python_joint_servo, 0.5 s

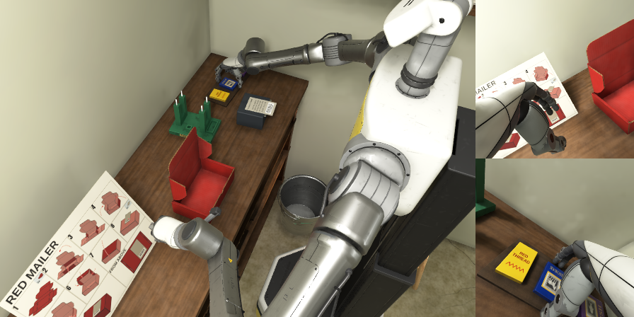R joints 29 49 -43 63 44 -34 27, 697 -519 849, 0 0 -100, 100 -9 0, 87, tips 10 0 134, 26 102 135, 7 102 135, -11 44 71. L joints 18 75 -61 128 5 -46 89, 503 297 993, 8 -18 -98, -100 3 -9, 51, tips 13 -17 134, 25 -85 136, 7 -84 135, -11 -43 72. Torso joints 901. Base. Camera 152 711 2014, 23 -57 -79, -92 -40 2
right.servo_j([0.505, 0.847, -0.743, 1.096, 0.776, -0.588, 0.478])
right.gripper.move(0.087)
right.move_thumb(0.010, 0.000, 0.134)
right.move_index(0.026, 0.102, 0.135)
right.move_middle(0.007, 0.102, 0.135)
right.move_ring(-0.011, 0.044, 0.071)
left.servo_j([0.321, 1.311, -1.058, 2.242, 0.094, -0.802, 1.550])
left.gripper.move(0.051)
left.move_thumb(0.013, -0.017, 0.134)
left.move_index(0.025, -0.085, 0.136)
left.move_middle(0.007, -0.084, 0.135)
left.move_ring(-0.011, -0.043, 0.072)
torso.move(0.901)
base.move(0.000, 0.000, 0.000)

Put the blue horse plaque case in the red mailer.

right.servo_j([0.511, 0.826, -0.749, 1.055, 0.775, -0.565, 0.465])
right.move_index(0.026, 0.103, 0.135)
right.move_middle(0.007, 0.103, 0.135)
left.servo_j([0.325, 1.309, -1.059, 2.240, 0.099, -0.802, 1.548])
left.move_index(0.025, -0.084, 0.135)
left.move_middle(0.007, -0.084, 0.136)
